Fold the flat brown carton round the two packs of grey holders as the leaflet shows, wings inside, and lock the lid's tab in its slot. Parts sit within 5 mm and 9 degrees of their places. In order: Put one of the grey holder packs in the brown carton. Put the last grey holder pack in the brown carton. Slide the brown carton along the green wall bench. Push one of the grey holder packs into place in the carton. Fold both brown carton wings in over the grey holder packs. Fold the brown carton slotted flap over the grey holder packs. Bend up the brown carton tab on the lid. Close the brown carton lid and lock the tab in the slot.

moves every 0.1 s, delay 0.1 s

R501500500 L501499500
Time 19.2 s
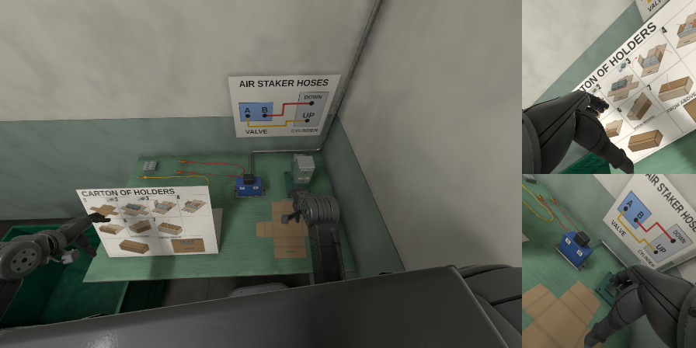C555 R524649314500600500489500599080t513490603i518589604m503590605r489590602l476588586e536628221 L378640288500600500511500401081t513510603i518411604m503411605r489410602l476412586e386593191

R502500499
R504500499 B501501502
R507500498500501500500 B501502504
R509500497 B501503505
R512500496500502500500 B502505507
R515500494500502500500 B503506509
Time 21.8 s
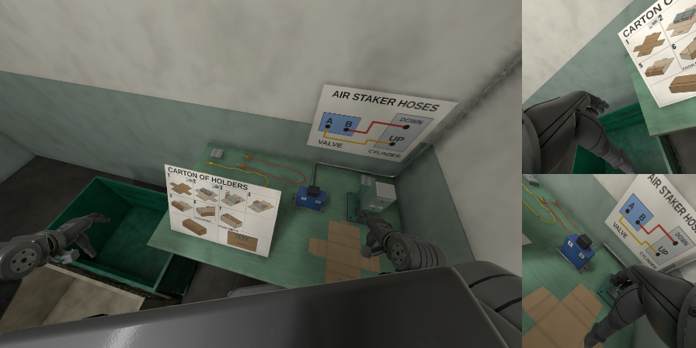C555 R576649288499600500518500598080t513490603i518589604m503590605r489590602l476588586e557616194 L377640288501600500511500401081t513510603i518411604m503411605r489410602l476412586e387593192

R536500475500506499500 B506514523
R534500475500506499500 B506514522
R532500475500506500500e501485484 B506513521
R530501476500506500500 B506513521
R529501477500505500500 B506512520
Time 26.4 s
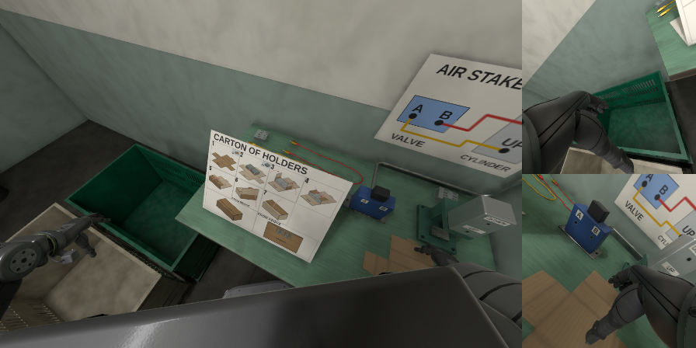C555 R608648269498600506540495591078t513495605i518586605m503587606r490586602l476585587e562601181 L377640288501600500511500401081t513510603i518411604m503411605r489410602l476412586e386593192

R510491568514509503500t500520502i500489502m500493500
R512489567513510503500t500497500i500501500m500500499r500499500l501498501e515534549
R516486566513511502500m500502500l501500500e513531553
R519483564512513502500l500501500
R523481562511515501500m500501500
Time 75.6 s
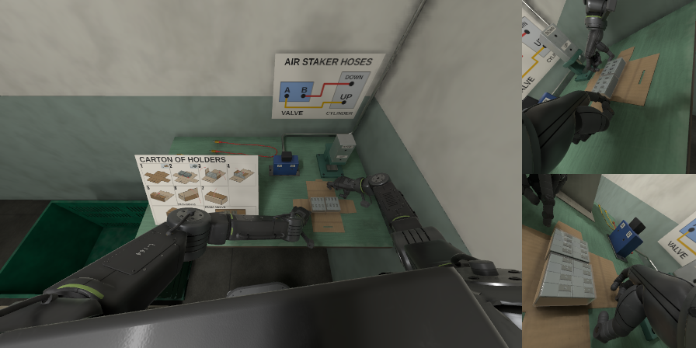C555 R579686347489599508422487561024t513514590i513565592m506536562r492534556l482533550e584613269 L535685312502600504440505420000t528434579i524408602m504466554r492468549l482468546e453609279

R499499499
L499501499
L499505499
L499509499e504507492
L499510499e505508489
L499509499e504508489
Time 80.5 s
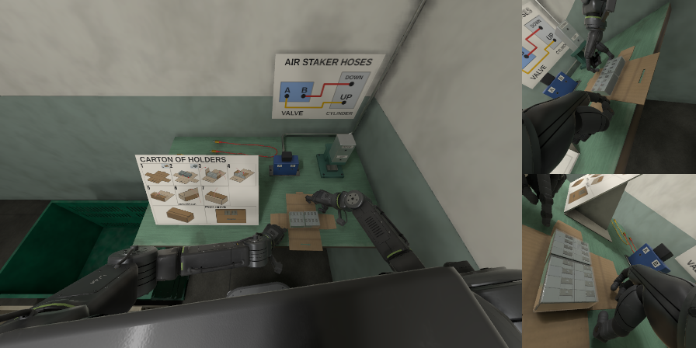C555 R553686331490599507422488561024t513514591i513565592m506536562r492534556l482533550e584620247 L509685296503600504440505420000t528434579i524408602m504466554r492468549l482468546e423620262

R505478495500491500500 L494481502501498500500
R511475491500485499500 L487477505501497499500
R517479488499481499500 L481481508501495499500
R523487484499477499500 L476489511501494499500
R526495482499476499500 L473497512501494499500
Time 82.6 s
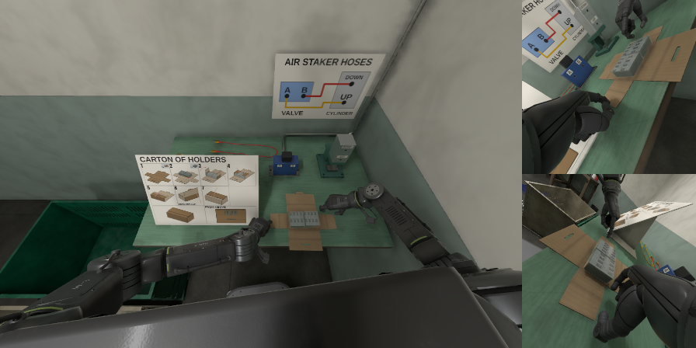C555 R566683323493600501403493523024t513514591i514565592m506536562r492534556l482533550e594612253 L497686303504600507452508413000t528434579i524408602m504466554r492468549l482468546e415619259

R476493503499525498500 L507505499
R476499501499524498500 L502506499
R477504499500524498500 L500504499
R480510497499524498500 Li500499499
R484513496499523498500
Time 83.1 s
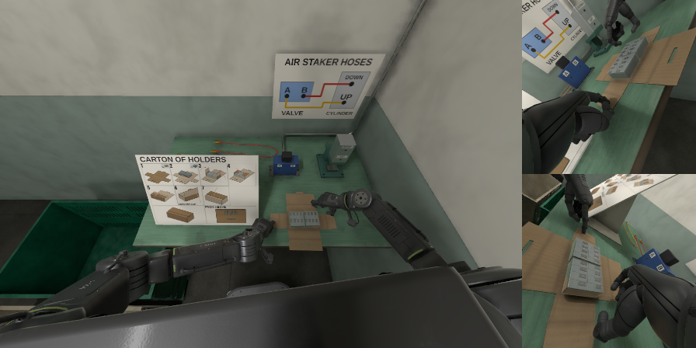C555 R557682324498600501417497555024t513514591i514565592m506536562r492534556l482533550e594613246 L500688304504600507452508413000t528434579i524407602m504466554r492468549l482468546e418620259

R489515495499520498500 L499501499i500501500
R493514495500517499500
R493511494500511499500
R493506493
R493504491
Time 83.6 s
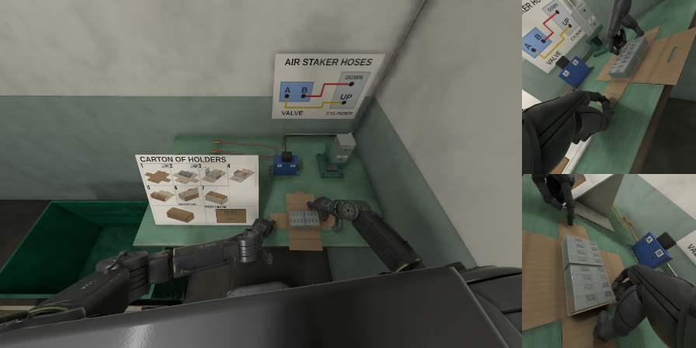C555 R553687323499600500433499574024t513514591i514565592m506536561r492534556l482533550e589618240 L500688304504600508452509413000t528434579i524407601m504466554r492468549l482468546e418620259

R493503492 Li499502501
R494500494
R495499495
hold
L499501499500500500500i500502501
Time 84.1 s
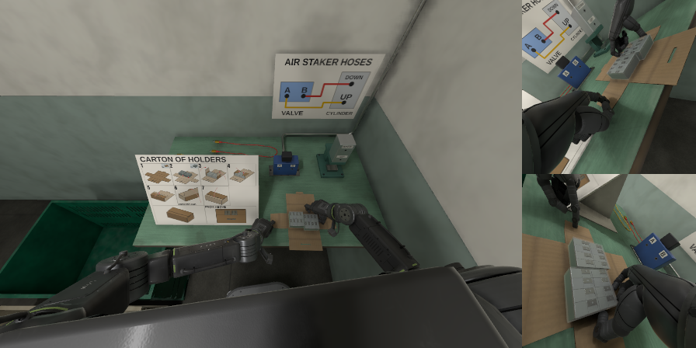C555 R551688320500600500434500575024t513514591i514565592m505536563r492534556l482533550e587619238 L500688304504600508452509413000t528434579i524407602m504466554r492468549l482468546e418620259

Li500503501
hold
L500500499
R499499499
R501498501 L502495494
R506497504 L505485486
R509493507500497500500 L516481476500501500500e503502498
R510487508501490501500 L532484467500502500500i500499500
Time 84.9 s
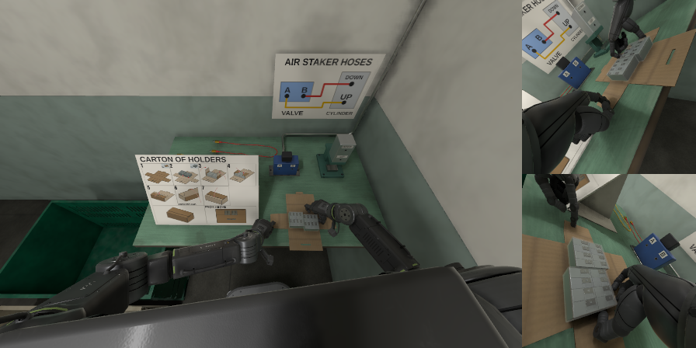C555 R551688321500600500433500575024t513514591i514565592m505536563r492534556l482533550e588619238 L500687302504600508452509413000t528434579i524409602m504466554r492468549l482468546e418620258

R511484507501484501500 L549493466500503500500
R513483506502480502500 L561501472
R515486504501478502500 L566505482500503500500e560510498
R517488504501478502500 L564506491e562505502
R519492502501478502500 L554506500500502500500e555500505
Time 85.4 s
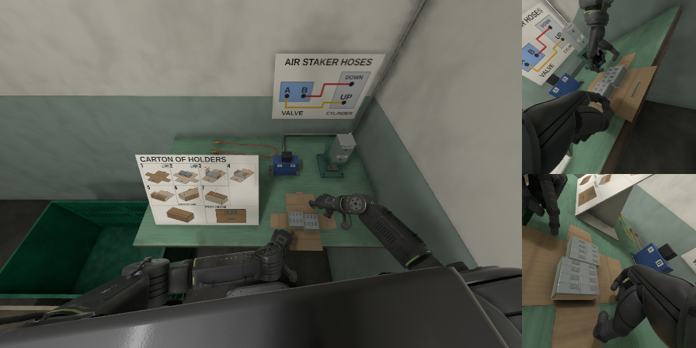C555 R556682324498600501419498559024t513514591i514565592m505536563r492534556l482533550e594614244 L519684291504600507449508414000t528434579i524408602m504466554r492468549l482468546e432625256

R519496500501478503500 L540505507
R519500497501478503500 L526503511
R519505495501478503500 L513501512501501499500
R517510493501479502500 L505500510
R513512492501481502500 L501499508
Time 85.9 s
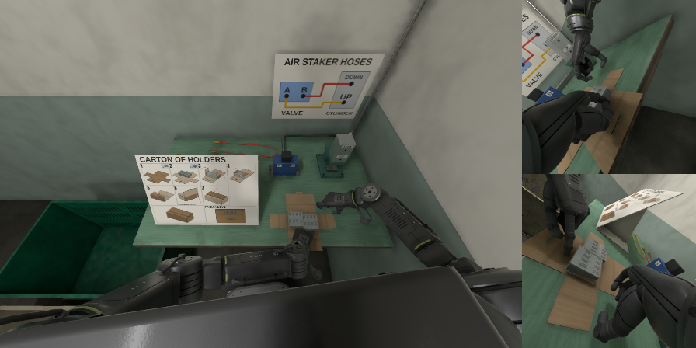C555 R564682323494600502405494531024t513514591i514565592m505536563r492534556l482533550e596611251 L535686293504600507448508415000t528434579i524408602m504466554r492468549l482468546e449624257

R509512492500483502500 L500499507
R506511492500487501500 L499499506500500500500
R503508494500491501500 L499500505
R501504496500495500500 Li500499499
hold
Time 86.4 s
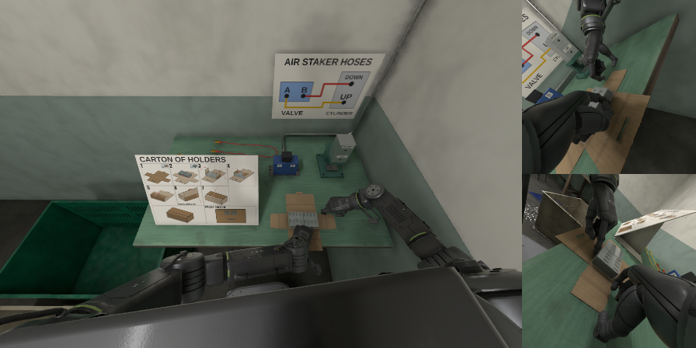C555 R568687321491600501401491509024t513514591i514565592m505536563r492534556l482533550e593611256 L536686296504600508447509415000t528434579i524408602m504466554r492468549l482468546e450623259

hold
hold
L492497492
L483494485500499500500
L466492482e463505494
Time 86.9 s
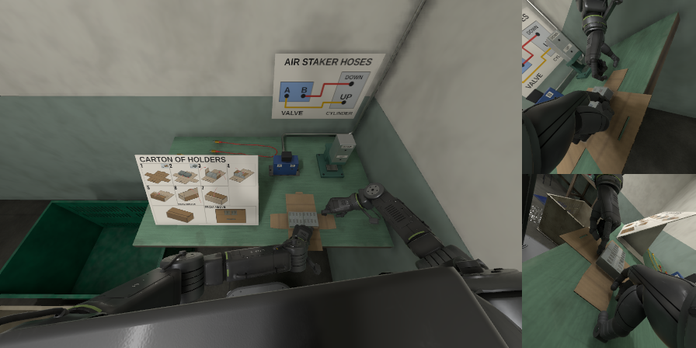C555 R568687320491600500401491507024t513514591i514565592m505536563r492534556l482533550e593611256 L535686295504600508447509415000t528434579i524408602m504466554r492468549l482468546e449623259

L451491484500498500500e450502494
L440492492500498500500e442498496
L435492501500498500500e440493497
L435493512500497500500e443489500
L438495520e448485503
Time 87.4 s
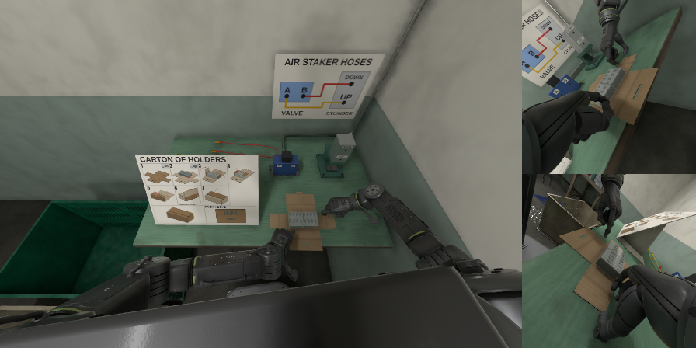C555 R568687320491600500401491507024t513514591i514565592m505536563r492534556l482533550e593611256 L514683292505600508450509414000t528434579i524408601m504466554r492468549l482468546e430624257

L446499525500498500500e458484505
L455504526500498500500
L468509522
L480512515
L489509508
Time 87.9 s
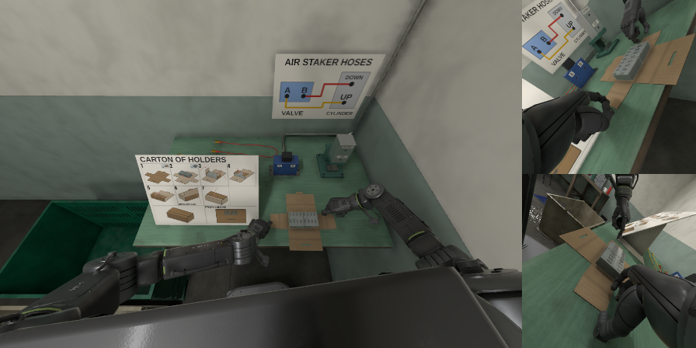C555 R568687320491600500401491507024t513514591i514565592m505536563r492534556l482533550e594611256 L496684302505600508452509413000t528434579i524408601m504466554r492468549l482468546e413618258

hold
hold
L499500500
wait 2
R498505500 L500505498
R497509501500499500500 L501509497
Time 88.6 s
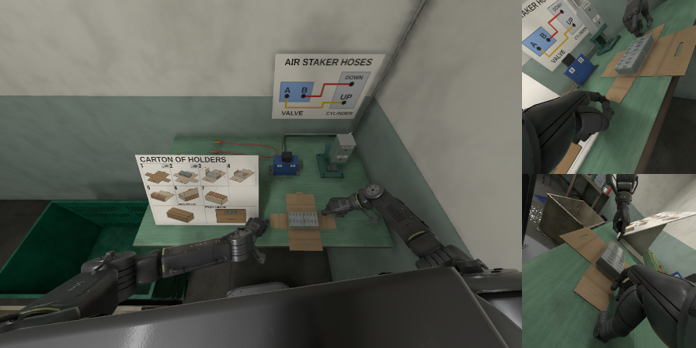C555 R568687320491600500401491507024t513514591i514565592m505536563r492534556l482533550e593611256 L494686304504600508452509413000t528434579i524408601m504466554r492468549l482468546e413618258

R495509501 L503509497
R494505500 L505506498
R493503499 L506502499
R492502498 L506501499i500501501
R493501499 L505499499
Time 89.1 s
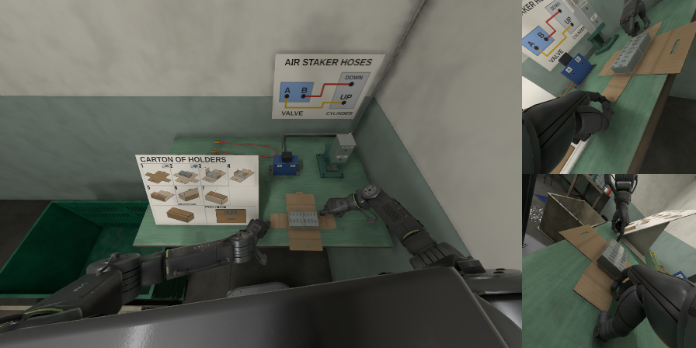C555 R567689321491600500401491506024t513514590i514565592m505536563r492534556l482533550e592613258 L495689304504600508452509413000t528434579i523407601m504466554r492468549l482468546e415619258

R493500499 L504499499
R494498499 L503497499i503499500
R495496498 L502494499
R496493498t500503500 L502491499i506497499
R496490498 L502489499i507497499
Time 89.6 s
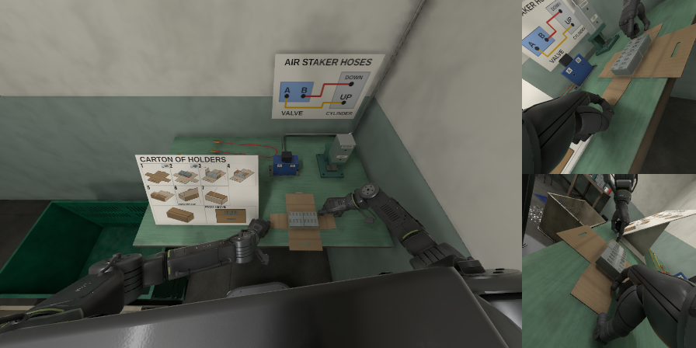C555 R566689321491600500401491506026t513512592i514565592m505536563r492534556l482533550e592612258 L496688304504600508453509412000t528434579i520412604m504466554r492468549l482468546e415620257

R494487498t500504499 L504488498
R493487498t500505498 L507487498i506495498
R490488499500504500500t501506498 L509488498i506494497e503498508
R489490500500508500500t502507497 L511489498i507492497
R487492501500510500500 L512491499i508492497
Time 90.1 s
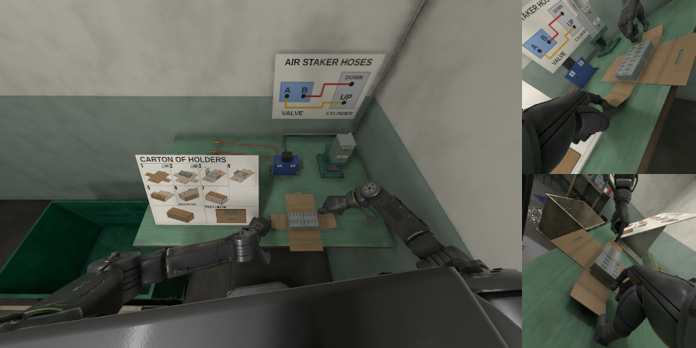C555 R565684321491600500401491507027t512511591i514565592m505536563r492534556l482533550e594611256 L498683304504600508453509412000t528434579i521415604m504466554r492468549l482468546e415619259

R486494501500511501500t503506498 L513493499499501500500i508491496
R486496501500512501500 L514495499i509490496
R487499502500512501500 L513498500i508490496
R490500502500512501500 L510500501i505494497
R493500502500512501500t501498502i500502500 L505500500i503496497
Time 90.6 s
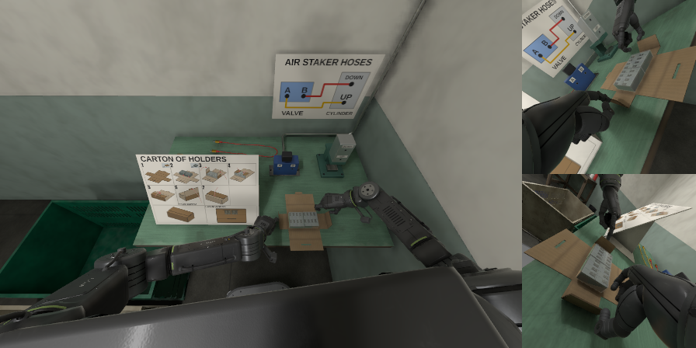C555 R560681323492600502403492522020t514518588i514565592m505536563r492534556l482533550e595611252 L503680304505600508453509412000t528434579i530404600m504466554r492468549l482468546e418619261

R497497503501509503500t499491504i499507502 L491503499i501496498
R501494504502505504500t497483512i499512509 L478507499i499498499
R506500503501502503500t496477514i499515513 L474512500i498500501
R510508501500500500500t494476508i500515508 L477513500i497501501
R508510501t500485502i501509502 L485512500i496504503
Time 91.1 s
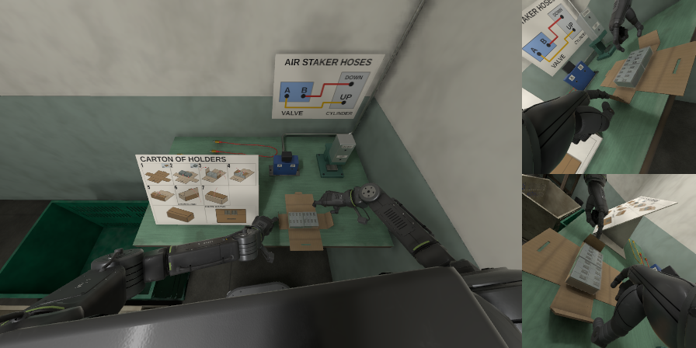C555 R560679324490599504406489533044t513502600i512579602m505536563r492534556l482533550e596612250 L499682304505600508452509413000t528434579i532398597m504466554r492468549l482468546e416619260

Rt502495501i501504500 Li496505503
Ri500502500 Li497504502
Li496507503
hold
Li499503502
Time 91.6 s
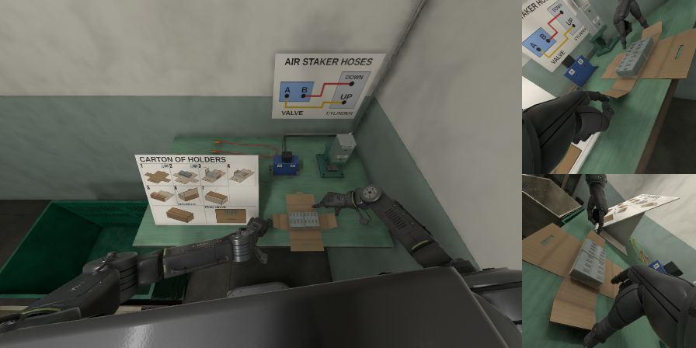C555 R562682324490599504406489533061t513489603i513589604m505536563r492534556l482533550e595612250 L495685303504600508452509412000t528434579i525404600m504466554r492468549l482468546e413619258

hold
R500500499500500501500 L501500498500499500500
R500500499500499502500 L503500495500498500500
R494500499501498502500 L511500493e510504500
R482501499 L521502495i500500499e519506503
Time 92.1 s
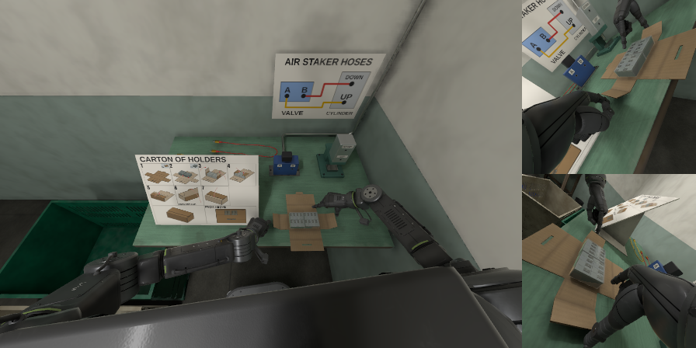C555 R562682324489599503406489533061t513489603i513588604m505536563r492534556l482533550e595612250 L496685303504600507453508412000t528434579i524407602m504466554r492468549l482468546e414619258

R475499498 L525501497501499500500e523506505
R475495499 L524496499i500499499
R479490499t500503501 L519490499i500499500
R482487498t501504502 L516486499i502499500
R484486498500500500500t501504502 L514485499
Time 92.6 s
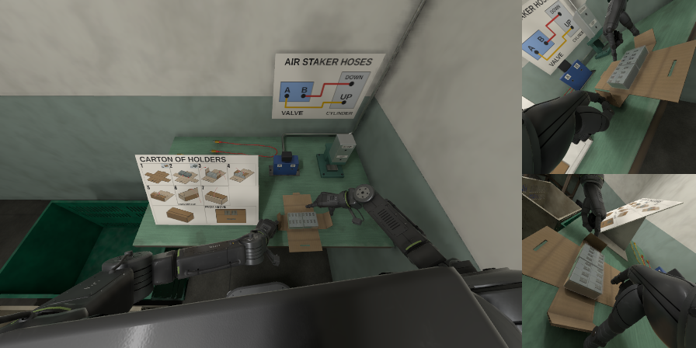C555 R554681324488599504406488531063t512487602i513588604m505536563r492534556l482533550e593613250 L504684302504600508455509411000t528434579i522409602m504466554r492468549l482468546e421621259

R485486499 L514486499i502498499
R484488499 L515488499i502498499
R484491499t501502501 L515491499i502498499
R484493499 L514493499
R485495499 L513495499
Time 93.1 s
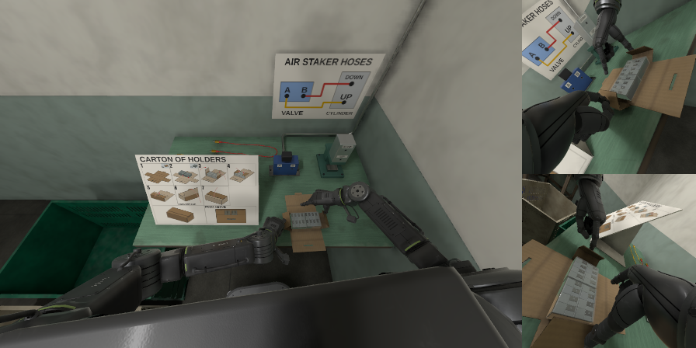C555 R547676324489599504406488531061t512489603i513588604m505536563r492534556l482533550e593613250 L511679302504600508455509411000t528434579i524407602m504466554r492468549l482468546e427621261

R487495499t501503501 L511496499
R489494499t501503501 L509495500
R490495497500496500500 L508496500
R491499494500488500500 L507499499
R491503491500482500500 L506503499
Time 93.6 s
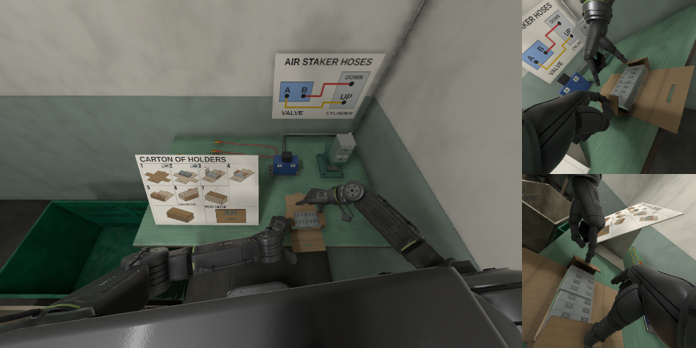C555 R543674324488599504405488530059t513491604i513588604m505536563r492534556l482533550e593613250 L515677302504600508455509411000t528434579i525407601m504466554r492468549l482468546e430622261

R492506490500478500500t501500500 L506506499
R493505491500480500500 L504506499i500501501
hold
hold
Rt500500499
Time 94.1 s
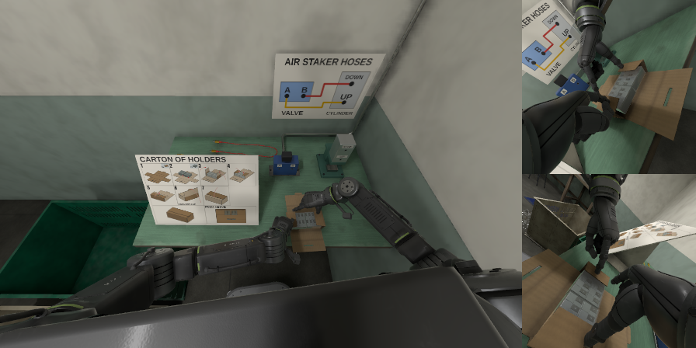C555 R540676321488599501401488505060t513490603i513588604m505536563r492534556l482533550e591614255 L518679302504600508455509411000t528434579i525407602m504466554r492468549l482468546e432622261

R499500499t500500499
hold
Rt502500501 Li499501500
hold
Rt500502501
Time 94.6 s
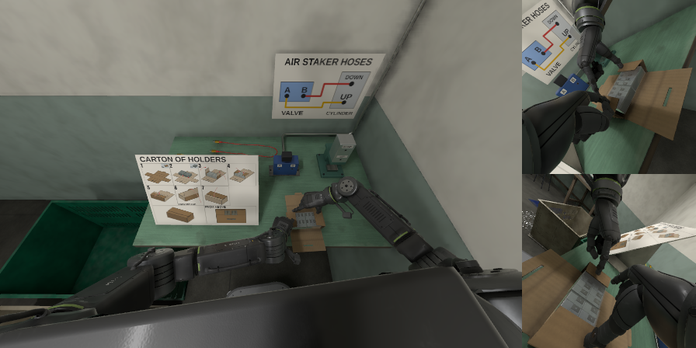C555 R540676321488599501401488504061t513489603i513588604m505536563r492534556l482533550e591614256 L518679302504600508455509411000t528434579i524407602m504466554r492468549l482468546e432622261

hold
Rt499503500
Li501501500
hold
Rt500502500
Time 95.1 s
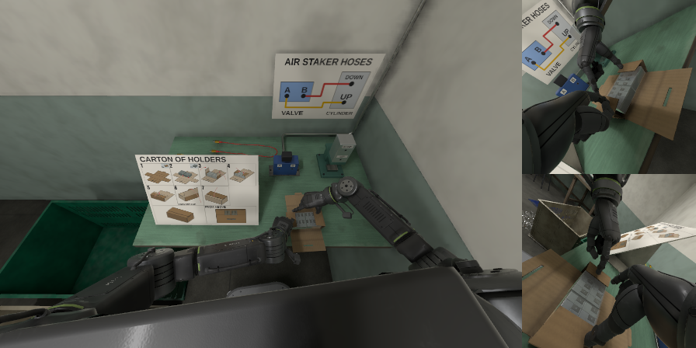C555 R540676321488599501401488504059t513491603i513588604m505536563r492534556l482533550e591614256 L518679302504600508455509411000t528434579i524407602m504466554r492468549l482468546e432622261

Rt500502500
Rt500503501
hold
Rt500502500
hold
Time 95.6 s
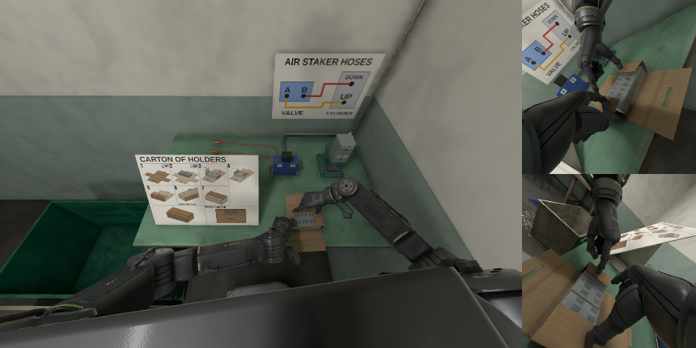C555 R540676321488599501401488504057t513493603i513588604m505536563r492534556l482533550e591614256 L518679302504600508455509411000t528434579i524407602m504466554r492468549l482468546e432622261

hold
hold
hold
Li501501501
hold
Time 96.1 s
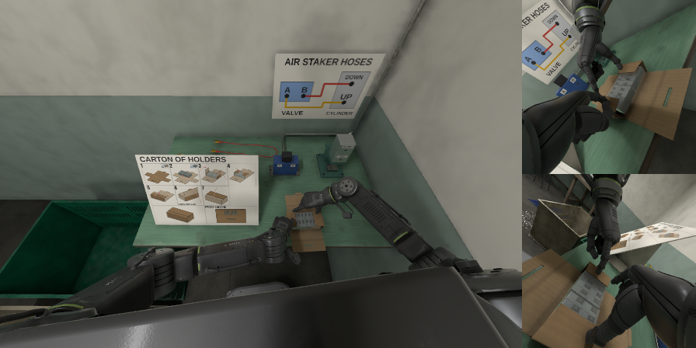C555 R540676321488599501401488504056t513493603i513588604m505536563r492534556l482533550e591614256 L518679302504600508455509411000t528434579i524407602m504466554r492468549l482468546e432622261

hold
hold
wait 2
Li500501500
Li500500499
hold
